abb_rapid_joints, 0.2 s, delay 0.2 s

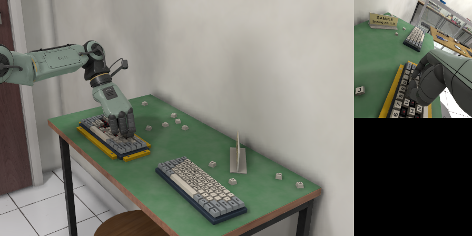R joints -50 4 82 -37 -95 119, 442 224 35, 15 7 -99, 41 -91 0, 2, tips 22 41 129, 24 70 131, 8 54 78, -13 50 69. Torso joints 786. Base. Camera 506 -1043 650, 6 91 -41, 100 -7 1
MoveAbsJ [-50.2,4.2,82.0,-36.8,-95.1,118.9], vmax, fine, tool0;
g_MoveTo 1.8;
Set_thumb [22.2,40.7,128.8];
Set_index [24.3,69.7,130.9];
Set_middle [8.3,53.6,78.4];
Set_ring [-13.4,50.5,69.4];
Set_torso [786.2];
Set_base [0.0,0.0,0.0];

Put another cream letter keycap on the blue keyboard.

MoveAbsJ [-50.2,4.5,79.8,-36.7,-93.6,119.9], vmax, fine, tool0;
g_MoveTo 0.5;
Set_thumb [22.3,47.5,126.0];
Set_index [25.3,62.7,127.9];
Set_middle [8.3,54.0,76.2];
Set_ring [-13.4,51.0,67.9];
Set_base [-0.1,0.0,0.0];
